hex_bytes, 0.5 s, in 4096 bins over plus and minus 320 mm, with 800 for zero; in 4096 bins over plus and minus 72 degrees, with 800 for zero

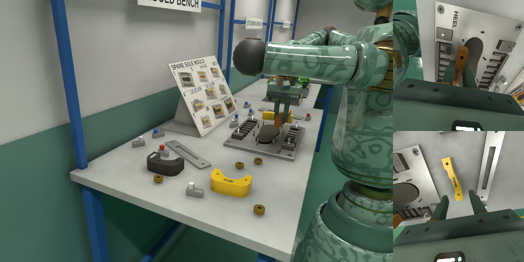R 415 297 1194, -1 100 1, 43 0 90, 48. L 314 300 917, 0 100 -1, -87 0 50, 19. Base. Camera 409, 1 37 93, 100 -3 0

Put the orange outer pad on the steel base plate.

7CD7EB8C77FF7FA7FE8F27B48018877FE8077CCFFF800800800
